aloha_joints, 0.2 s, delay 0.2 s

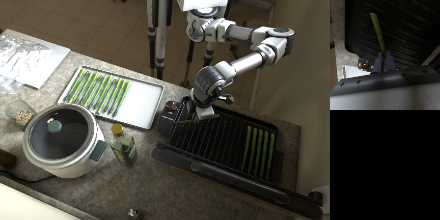R joints -38 111 76 105 67 95 20, 675 -153 1026, 3 -3 -100, 100 -1 3, 9. Torso joints 575. Base. Camera 1008 -377 1756, -47 14 -87, 24 97 3
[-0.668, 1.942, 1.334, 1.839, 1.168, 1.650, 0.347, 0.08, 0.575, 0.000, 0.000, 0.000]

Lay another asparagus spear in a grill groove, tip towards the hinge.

[-0.757, 1.934, 1.397, 1.654, 1.207, 1.652, -0.112, 0.07, 0.575, 0.000, 0.000, 0.000]
